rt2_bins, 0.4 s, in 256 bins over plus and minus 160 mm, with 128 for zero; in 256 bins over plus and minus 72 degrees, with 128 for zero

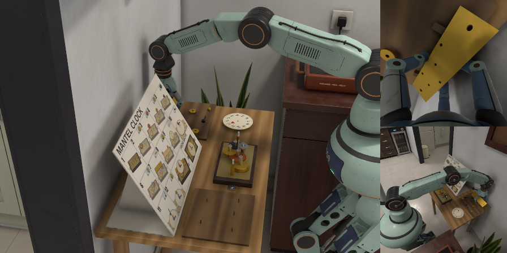R 596 -300 824, 1 0 -100, 97 -24 1, 22, tips 0 -40 146, 13 8 141, 0 2 139. Base. Camera 597 1303 1816, -5 -83 -55, -100 6 0

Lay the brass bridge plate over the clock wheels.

0 128 128 128 128 128 128 255 128 133 127 122 124 126 134 127 128 128 128 128
